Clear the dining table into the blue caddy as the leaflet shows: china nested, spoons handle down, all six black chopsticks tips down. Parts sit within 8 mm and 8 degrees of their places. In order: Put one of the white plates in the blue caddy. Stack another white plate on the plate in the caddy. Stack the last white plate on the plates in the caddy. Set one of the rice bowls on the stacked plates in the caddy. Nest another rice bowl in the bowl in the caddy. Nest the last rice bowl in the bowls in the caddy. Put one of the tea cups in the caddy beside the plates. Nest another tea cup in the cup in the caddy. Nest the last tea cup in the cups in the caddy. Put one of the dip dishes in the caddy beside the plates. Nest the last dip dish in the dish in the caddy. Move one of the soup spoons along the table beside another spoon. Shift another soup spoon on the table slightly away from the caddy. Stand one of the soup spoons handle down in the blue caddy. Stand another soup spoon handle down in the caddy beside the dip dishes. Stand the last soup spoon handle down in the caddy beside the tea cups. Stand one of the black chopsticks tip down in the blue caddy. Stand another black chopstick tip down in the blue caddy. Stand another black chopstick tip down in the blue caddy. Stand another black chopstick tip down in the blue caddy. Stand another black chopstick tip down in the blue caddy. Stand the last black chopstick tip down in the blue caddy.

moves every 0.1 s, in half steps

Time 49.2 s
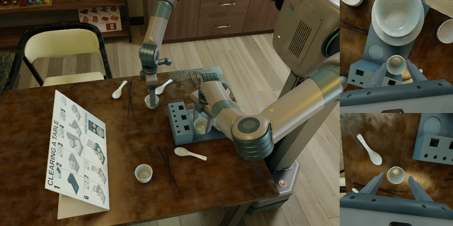C550 R483741477500600500517500401088e512633547 L541741435500600499564500423070e561648357

R504538501 L502522501
R504530499e500518485 L502520501
hold
R502508499
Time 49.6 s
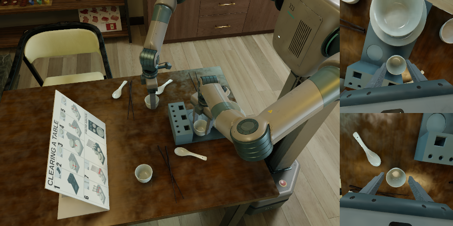C550 R483746477501600500517500401088e512636545 L541744436500600500564500423070e561650358

R502502501
R502500501500500500470 L502500501500500500513
hold
hold
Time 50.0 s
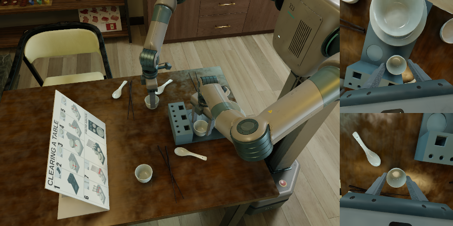C550 R483746477501600500517500401070e512636545 L541744436500600500564500423083e561651358

hold
R502494501 L502496499
R502480501 L502478499
R502458499 L497456495
R508426494 L482432482
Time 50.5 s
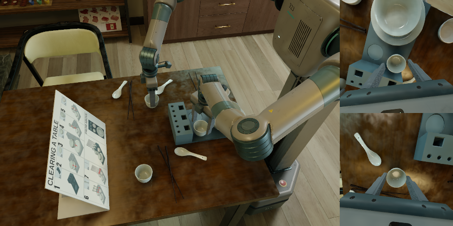C550 R483744477501600500517500401070e512635546 L540742435500600500564500423083e561649357

R518400489500498500500 L464420467
R537390473500492500500 L438430442
R560398459502484501500 L417452422
R581424442502478501500 L402474409
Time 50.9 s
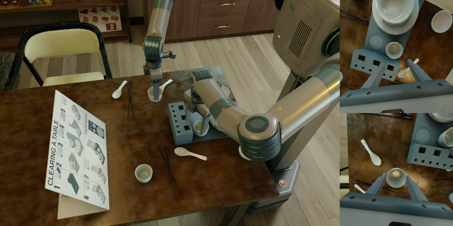C550 R489727473500600500522500402070e512625547 L530731426500600499564500423083e562641352

R597452430500474500500e493466454 L393488402500500500503e517476470
R608474423501472498500 L392496400e512480479
R613488420501472498500 L390496399
R615494419501472498500 L390496399
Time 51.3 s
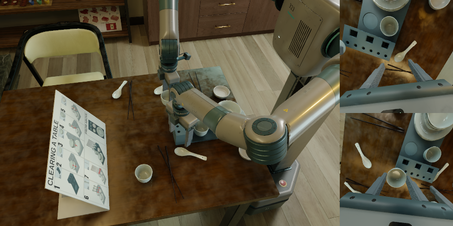C550 R503723462500600500535500406070e511620540 L515730412501600500564499423086e565637348

R615498419500472500500 L390496399
R615498419500470500500 L389498401
R615498419498470499500 L391498402499500502503
R615498419499470498500 L391498402
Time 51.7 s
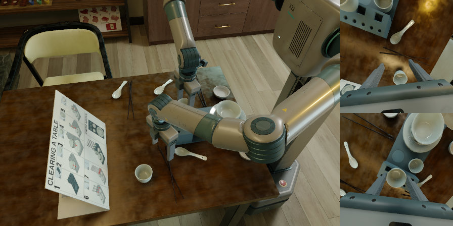C550 R521723450500600501549501413070e511621526 L497730396501600500564499423088e564638350

R610502422499472498500 L394500405e467512549
R597512432500476500500 L408514417
R581522444500480500500 L426528433
R556530464500486500500 L452538457
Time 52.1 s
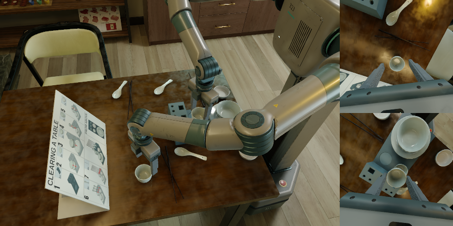C550 R537725438500600501561501421070e512623511 L482732382501600500564500423089e559640357

R533530480 L476538476
R517520492498496499500 L490526493
R509510498 L498514499
hold
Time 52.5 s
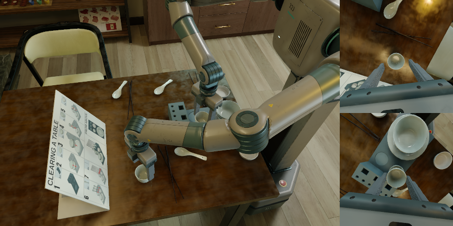C550 R541729435500600500564500423070e513626508 L478737379500600500564500423089e558644360

hold
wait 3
R501498502
R501498504 L503496505
hold
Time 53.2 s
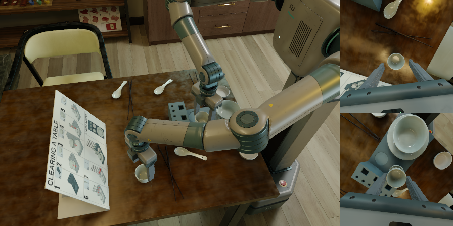C550 R541729435500600500564500423070e513627508 L478737379500600500564500423089e558644360

hold
hold
hold
R501512502e502508494 L502510501
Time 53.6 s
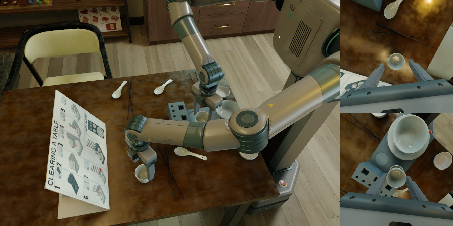C550 R541729436500600500564500423070e513627508 L478737379500600500564500423089e558644360

R502526501e502516492 L502522501
R502540501 L501536502
R501544502 L501540502
R501540502 L501536502
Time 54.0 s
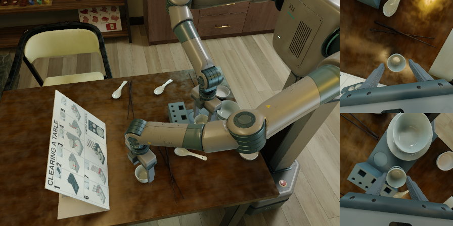C550 R541734435500600500564500423070e513630507 L478742379500600500564500423089e557647362

R501532502 L504530501
hold
R501508502 L504508501
L503502503
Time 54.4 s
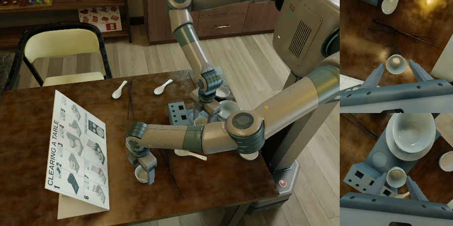C550 R541738435500600500564500423070e514633506 L478746379500600500564500423089e557650364

R501502502499500502513 L503500503500500500470
R501500502
hold
hold
R501494502 L503494503
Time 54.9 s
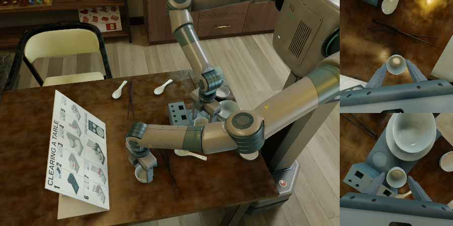C550 R541739436500600500564500423083e514633506 L478746379500600500564500423070e557650364

R503478503 L503476503
R505456506501502498500 L505454504e498472491
R511426518501506498500 L515426513500502500500e503454474
R520404537501514496500 L530410525500506500500e509444461
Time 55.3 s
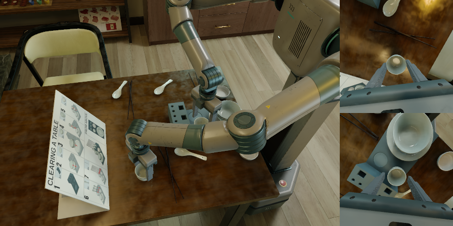C550 R541733436500600500563500422083e513629508 L478741379500600500563500423070e558646361

R537406567502524494500 L555414547500512500500e519446449
R552424594503532490500 L578428569500518500500e526454447
R562452616503540488500 L598444585501522498500e529462450
R567474628504544487507 L608454594501526498500e521468462
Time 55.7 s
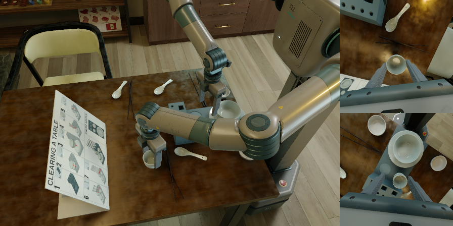C550 R548721449504600500550498414083e511621519 L488729388499600499557500418070e562637352

R570490633506546487500 L611460597502526499500e517476472
R572496633506548487506 L613464599503526497500e512478481
R572500631506548487500 L613468599501526496500
R567502628504546487505 L615474600501526498500
